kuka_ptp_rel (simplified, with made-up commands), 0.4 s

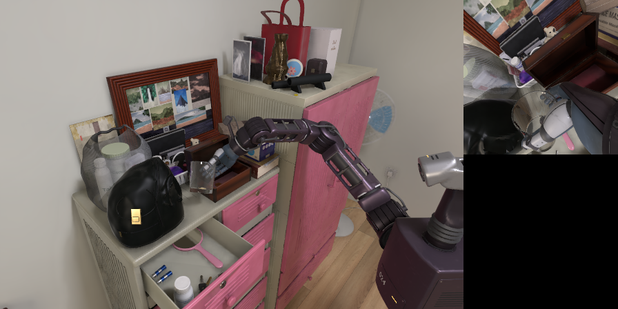R joints 140 46 -123 81 -84 65 -33, 621 -266 1230, 76 49 -43, 15 -77 -62, 73, tips 12 -1 105, 18 85 105, 3 83 105, -10 81 102, -23 81 89. Torso joints 611. Camera 561 464 1688, -3 -87 -49, -100 3 1

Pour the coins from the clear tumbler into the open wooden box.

PTP_REL {A1 0.82, A2 0.23, A3 -0.28, A4 1.00, A5 0.13, A6 1.51, A7 17.22}
GRIP(58.3)
